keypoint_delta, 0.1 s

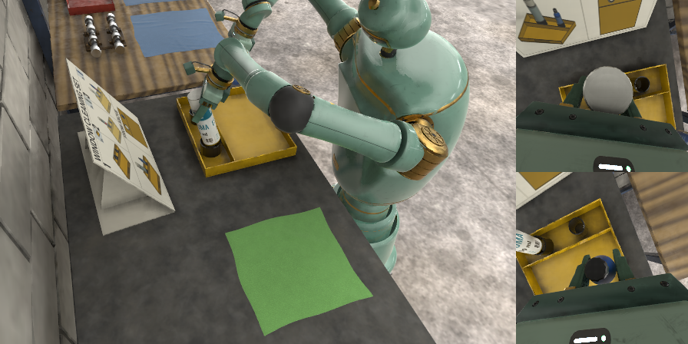R -57 692 1075, -42 91 -8, -19 0 98, 39. L -126 704 848, -46 89 2, 4 0 100, 52. Base. Camera 1686, 5 75 66, 100 -7 0

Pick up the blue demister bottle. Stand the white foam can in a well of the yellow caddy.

R500499500499501510503501490 L494505500498499490499499510 B500500500
